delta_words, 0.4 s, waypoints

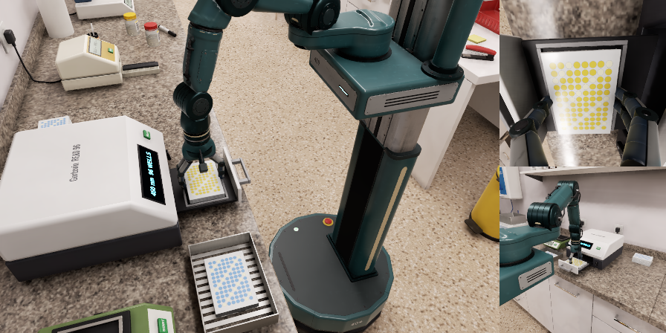R -120 650 671, 0 100 0, -96 0 -28, 81, tips 0 -48 123, 10 47 124, -10 47 123. Camera 702, 0 67 74, 100 0 0

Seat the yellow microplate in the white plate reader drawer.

R down 1 away 1 tipaway 0 open 7t500496500i500504500m500504500
